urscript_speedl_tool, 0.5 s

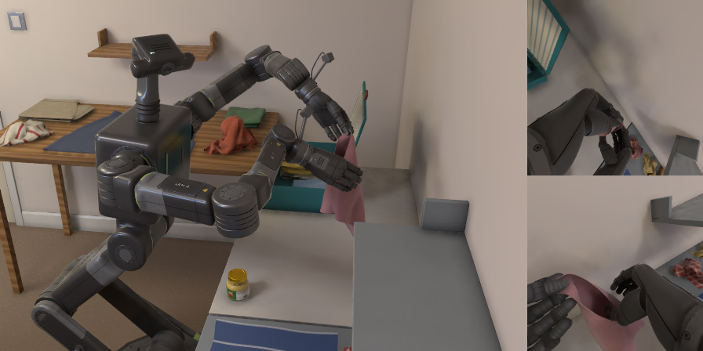R 232 661 1373, 63 58 52, 63 0 -77, 32, tips 15 23 124, 21 70 125, 4 70 125, -13 71 121, -28 73 109. L 223 561 1424, 34 35 -87, -61 -62 -49, 0, tips 13 -48 124, 22 -51 126, 4 -52 128, -12 -47 122, -27 -49 109. Base. Camera 951, 0 44 90, 100 0 0

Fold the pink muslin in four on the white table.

speedl(in_tool([-0.060, 0.005, 0.030, 0.03, 0.06, -0.02]), a=5) # right
rq_move(171) # right
set_thumb([0.000, 0.000, 0.000]) # right
set_index([0.000, 0.000, 0.000]) # right
set_middle([0.000, 0.000, 0.000]) # right
set_ring([0.000, 0.000, 0.000]) # right
set_little([0.000, 0.000, 0.000]) # right
speedl(in_tool([0.000, 0.000, 0.000, 0.00, 0.00, 0.00]), a=5) # left
rq_move(255) # left
set_thumb([0.000, 0.000, 0.000]) # left
set_index([0.000, 0.000, 0.000]) # left
set_middle([0.000, 0.000, 0.000]) # left
set_ring([0.000, 0.000, 0.000]) # left
set_little([0.000, 0.000, 0.000]) # left
set_base([0.000, 0.000, 0.000])
